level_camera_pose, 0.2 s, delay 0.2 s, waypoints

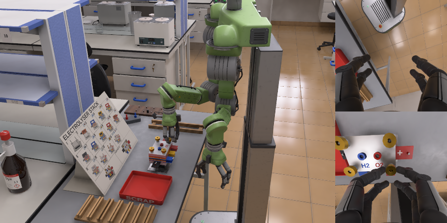R -11 953 1481, 7 100 -2, 29 0 96, 21, tips 19 -18 146, 18 18 146, -18 14 145, -18 -13 146. L 154 946 1161, 0 100 0, 79 0 -62, 93, tips 18 54 147, 18 -54 147, -18 -55 146, -18 55 147. Base. Camera 1076, -2 48 88, 100 4 0
R497738620507600498529500596021t500500500i500500500m500500500r500500500 L539736540500600500579500438093t500500500i500500500m500500500r500500500 B500500500

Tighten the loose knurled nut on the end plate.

R496738618505600495571500570003t500524489i500467483m500473485r500528484 L539736540500600500579500438094i500499500m500499500r500501500
